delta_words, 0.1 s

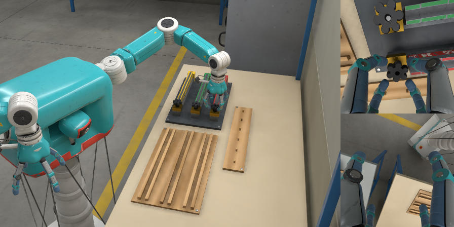R -354 727 769, 0 100 0, 64 1 77, 126, tips 0 -73 123, 72 0 123, 0 72 123, -72 0 123. L 193 925 1423, -1 100 2, -39 -2 92, 48, tips 0 30 123, 31 0 123, 0 -31 123, -30 0 123. Base. Camera 1871, 0 56 83, 100 0 0

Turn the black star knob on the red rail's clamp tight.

L right 1 up 1 tipaway 0 close 5t500496500i496500500m500504500r503500500 B500500500
